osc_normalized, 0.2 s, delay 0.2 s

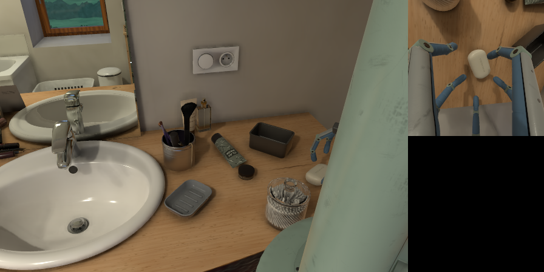R 458 -260 931, 27 14 -95, 70 -71 10, 116, tips 0 -72 192, 46 -15 191, 28 39 192, -43 59 192, -28 -9 192. Camera -141 237 1488, 81 -18 -56, -22 -98 0

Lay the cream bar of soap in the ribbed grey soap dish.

[0.055, 0.021, 0.029, -0.064, 0.125, 0.013, -0.16, 0.000, 0.000, 0.000, 0.000, 0.000, 0.000, 0.000, 0.000, 0.000, 0.000, 0.000, 0.000, 0.000, 0.000, 0.000]
